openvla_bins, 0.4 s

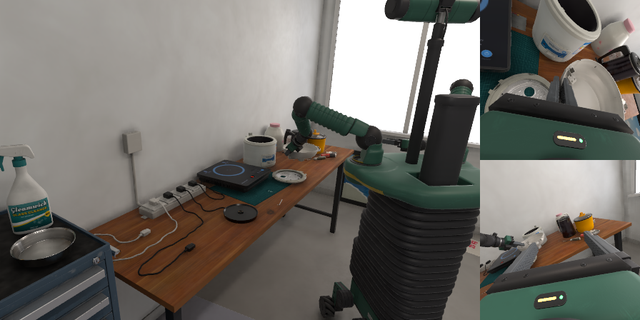R 843 -113 1860, -67 -18 72, 73 -6 68, 110. L 292 -43 1955, -25 41 88, 72 -53 45, 7. Base. Camera 748, 2 -94 -33

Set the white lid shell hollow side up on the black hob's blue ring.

128 128 128 128 128 128 255 73 147 75 130 90 115 1 128 128 128
